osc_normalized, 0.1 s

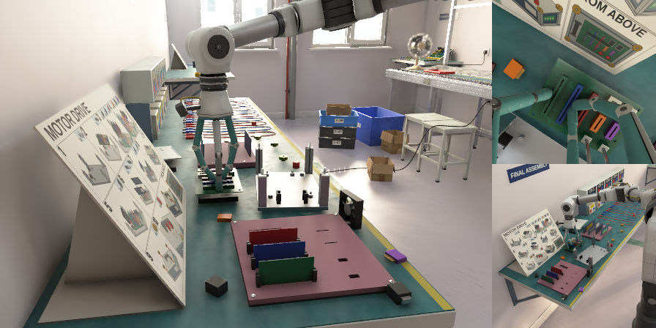R 605 -396 47, 0 0 -100, -13 -99 0, 22, tips 0 -43 200, 4 0 198, -5 0 198. Base. Camera 762 423 361, -25 -91 -32, -96 27 -1

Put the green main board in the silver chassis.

[-0.082, 0.011, 0.098, -0.001, -0.001, -0.013, 0.77, 0.000, 0.000, 0.000, 0.000, 0.000, 0.000, 0.000, 0.000, 0.000, 0.000, 0.000, 0.000]
